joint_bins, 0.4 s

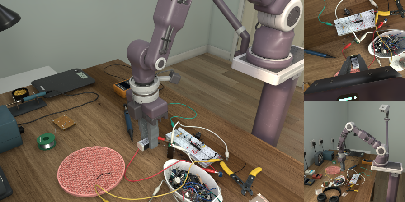R joints 6 54 2 104 -4 27 0, 491 -84 75, -8 0 -100, 3 100 0, 25. Camera 856 364 563, -54 -65 -53, -77 64 1

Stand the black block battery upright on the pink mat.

132 127 117 96 156 162 179 1
